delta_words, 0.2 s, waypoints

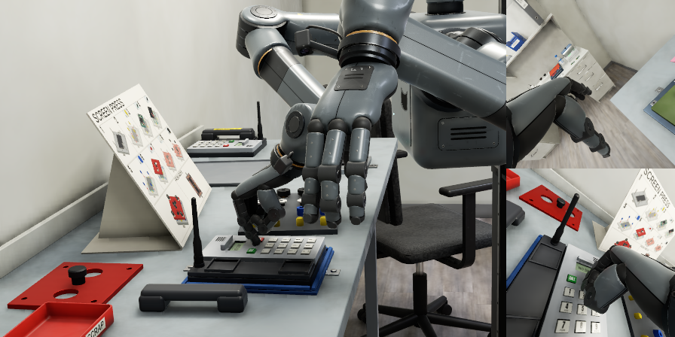R -20 412 1246, 0 100 1, -85 -1 53, 0, tips 29 41 82, 23 45 122, 6 44 75, -13 40 67. L 78 212 760, 1 100 -2, 42 1 91, 96, tips 17 13 122, 29 -106 123, 6 -107 125, -18 -107 121. Base. Camera 460, -1 23 97, 100 6 0

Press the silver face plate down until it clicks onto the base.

R right 1 down 6 away 1 tipaway 0t497501498i500503502m500500501r500500500 L right 0t500500500 B500500500
